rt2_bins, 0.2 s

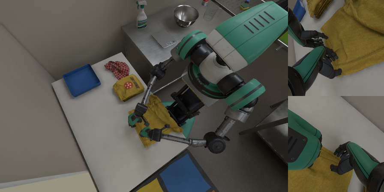R 513 -59 868, -30 10 -95, 94 -11 -31, 37, tips 15 21 124, 21 73 125, 4 73 125, -12 73 122, -28 75 109. L 498 69 869, 11 32 -94, -6 95 31, 37, tips 15 -21 124, 21 -73 125, 4 -73 126, -12 -74 122, -28 -76 109. Base. Camera 665 166 1916, -28 -34 -90, -83 55 5

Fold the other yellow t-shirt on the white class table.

0 128 128 121 128 129 128 156 128 128 128 128 128 128 128 128 128 128 128 128 128 128 128 127 128 121 128 128 128 156 128 128 128 128 128 128 128 128 128 128 128 128 128 128 128 128 128 128
